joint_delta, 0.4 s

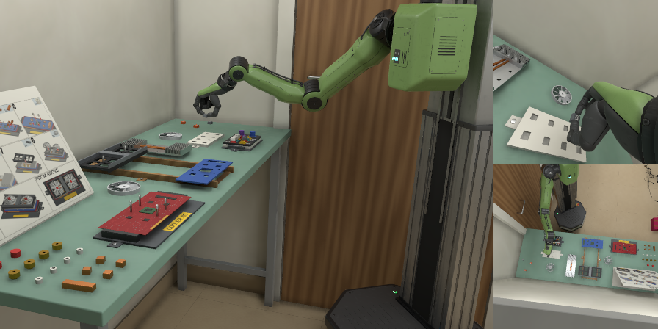R joints 30 32 83 -81 37, 601 -468 88, 5 -12 -99, 70 -71 12, 5, tips 18 32 107, 18 60 108, 7 45 63, -10 42 56. Torso joints 672. Base. Camera 981 1341 454, -27 -92 -28, -96 28 3

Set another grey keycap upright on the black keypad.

R474499547483500495t500506497i501494497m500500500r500500500 B500500500
